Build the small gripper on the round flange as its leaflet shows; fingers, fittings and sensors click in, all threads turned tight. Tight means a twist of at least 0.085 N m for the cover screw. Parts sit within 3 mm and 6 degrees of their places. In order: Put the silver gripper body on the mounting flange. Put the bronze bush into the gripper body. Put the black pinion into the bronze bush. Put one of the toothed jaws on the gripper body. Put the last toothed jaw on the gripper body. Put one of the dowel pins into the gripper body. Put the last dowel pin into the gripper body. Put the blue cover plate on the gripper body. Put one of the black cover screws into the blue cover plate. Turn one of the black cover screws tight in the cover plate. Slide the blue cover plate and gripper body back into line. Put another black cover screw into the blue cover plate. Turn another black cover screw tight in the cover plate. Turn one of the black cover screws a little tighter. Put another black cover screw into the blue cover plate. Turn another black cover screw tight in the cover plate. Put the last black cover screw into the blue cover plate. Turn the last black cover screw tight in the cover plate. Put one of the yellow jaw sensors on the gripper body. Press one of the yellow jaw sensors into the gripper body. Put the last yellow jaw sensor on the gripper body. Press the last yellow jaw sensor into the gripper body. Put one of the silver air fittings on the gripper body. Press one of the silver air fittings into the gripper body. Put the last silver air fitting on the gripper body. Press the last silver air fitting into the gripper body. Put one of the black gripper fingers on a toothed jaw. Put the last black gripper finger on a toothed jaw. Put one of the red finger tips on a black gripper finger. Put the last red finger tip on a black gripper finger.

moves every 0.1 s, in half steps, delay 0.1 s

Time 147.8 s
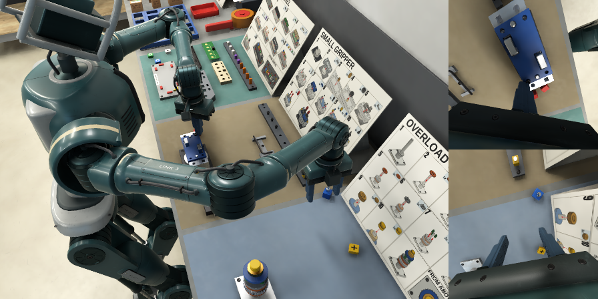C544 R549709423500600500596500528063e493643372 L463714494502600503417500556000e444653565

L486508475494616508500
L486506481495608507500e506496492
L485506486497570505500e504496496
Le501500499
hold
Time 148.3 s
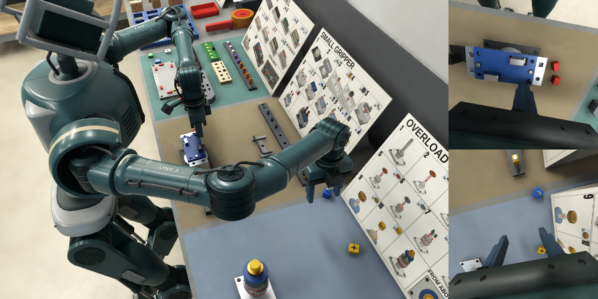C544 R549709423500600500596500528063e493643372 L463714491501600501485500599000e445652563

hold
hold
L488506495498530504500
L486506494498558504500
L488506495498572504500
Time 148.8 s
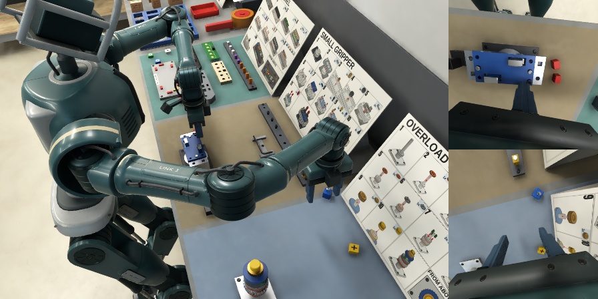C544 R549709423500600500596500528063e493643372 L463714490501600500499500600000e445652563

L488506495500568506500
L490504498501544504500
L492502500500518503500
hold
L493502501
